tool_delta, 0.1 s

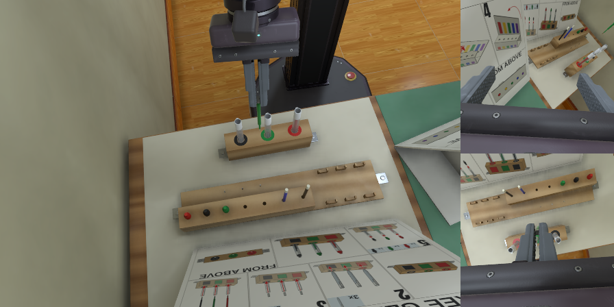R -1 411 276, 1 93 -38, -100 1 0, 5. L 434 427 381, -61 51 -61, -79 -33 52, 110. Base. Camera 1426, -10 91 41, 99 11 0

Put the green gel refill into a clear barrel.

R463487492502500498495 L500500500 B500500500
